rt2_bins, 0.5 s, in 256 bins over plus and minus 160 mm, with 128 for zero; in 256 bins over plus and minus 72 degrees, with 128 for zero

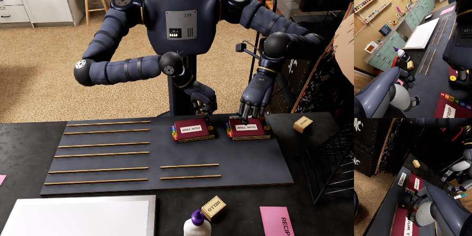R 450 61 852, 0 -1 -100, 17 99 -1, 12, tips 15 32 125, 24 59 125, 6 59 125, -10 42 57, -22 41 52. L 560 185 920, 0 0 -100, -80 60 0, 26, tips 15 -27 124, 23 -67 125, 6 -68 125, -10 -40 66, -21 -39 60. Base. Camera 1180 -25 1491, -74 -1 -68, 2 100 -4

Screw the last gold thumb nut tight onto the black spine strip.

0 123 138 123 128 128 136 255 128 130 127 127 128 128 128 128 128 128 127 130 128 127 130 128 128 128 128 128 128 186 128 128 128 128 128 128 128 128 128 128 128 128 128 128 128 128 128 128
